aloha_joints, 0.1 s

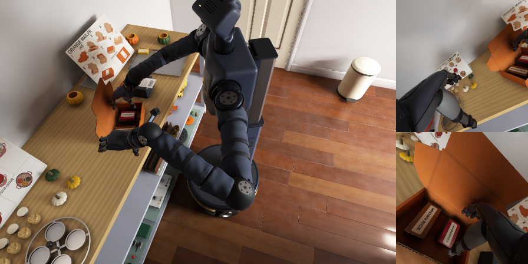R joints 48 30 -55 113 23 -97 63, 539 -113 977, 1 0 -100, 99 -11 1, 91, tips 15 -6 125, 21 100 126, 4 100 125, -13 101 121, -28 100 105. L joints 81 85 -61 126 83 -57 22, 482 291 1187, 24 -11 -97, -88 39 -26, 96, tips 15 12 123, 21 -106 124, 4 -107 125, -12 -107 122, -28 -104 102. Torso joints 757. Base. Camera 250 818 1951, -6 -59 -81, -99 14 -3
[1.411, 1.482, -1.073, 2.205, 1.452, -0.992, 0.386, 1.00, 0.015, 0.012, 0.123, 0.021, -0.106, 0.124, 0.004, -0.107, 0.125, -0.012, -0.107, 0.122, -0.028, -0.104, 0.102, 0.829, 0.520, -0.954, 1.972, 0.408, -1.690, 1.100, 0.95, 0.015, -0.006, 0.125, 0.021, 0.100, 0.126, 0.004, 0.100, 0.125, -0.013, 0.101, 0.121, -0.028, 0.100, 0.105, 0.757, 0.000, 0.000, 0.000]

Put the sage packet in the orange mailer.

[1.413, 1.480, -1.072, 2.208, 1.449, -0.996, 0.391, 1.00, 0.015, 0.012, 0.123, 0.021, -0.106, 0.124, 0.004, -0.107, 0.125, -0.012, -0.107, 0.122, -0.028, -0.104, 0.102, 0.793, 0.618, -0.905, 2.034, 0.450, -1.666, 1.074, 0.95, 0.015, -0.007, 0.125, 0.021, 0.099, 0.126, 0.004, 0.100, 0.125, -0.013, 0.101, 0.121, -0.028, 0.100, 0.105, 0.757, 0.000, 0.000, 0.000]
